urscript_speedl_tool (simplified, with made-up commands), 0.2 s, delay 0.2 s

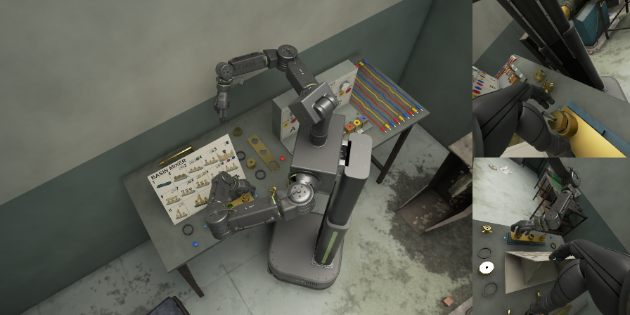R -155 1351 1068, 0 100 0, -24 0 -97, 70, tips 12 -2 105, 20 80 105, 5 80 105, -8 34 56, -18 33 49. L -85 1610 773, -2 100 0, -96 -2 -26, 60, tips 12 -3 104, 20 -75 105, 5 -75 105, -8 -34 55, -18 -33 50. Base. Camera 1692, -7 85 52, 100 8 0

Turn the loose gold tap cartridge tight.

right: speedl(in_tool([0.000, 0.000, 0.000, 0.00, 0.00, 0.00]), a=5)
right: rq_move(33)
right: set_thumb([0.000, 0.000, 0.000])
right: set_index([0.000, 0.000, 0.000])
right: set_middle([0.000, 0.000, 0.000])
right: set_ring([0.000, 0.000, 0.000])
right: set_little([0.000, 0.000, 0.000])
left: speedl(in_tool([-0.060, -0.050, 0.009, 0.02, 0.01, -0.39]), a=5)
left: rq_move(65)
left: set_thumb([0.000, 0.000, 0.000])
left: set_index([0.000, 0.000, 0.000])
left: set_middle([0.000, 0.000, 0.000])
left: set_ring([0.000, 0.000, 0.000])
left: set_little([0.000, 0.000, 0.000])
set_base([0.000, 0.000, 0.00])
